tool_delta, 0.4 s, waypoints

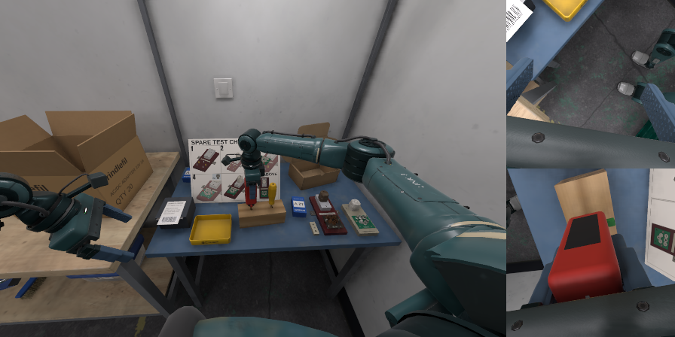R -5 443 460, 1 100 -2, -13 2 99, 42. L -306 368 232, 38 89 24, 53 0 -85, 110. Camera 1411, 0 59 81, 100 0 0

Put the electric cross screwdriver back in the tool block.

R500500500499501500521 L500500500
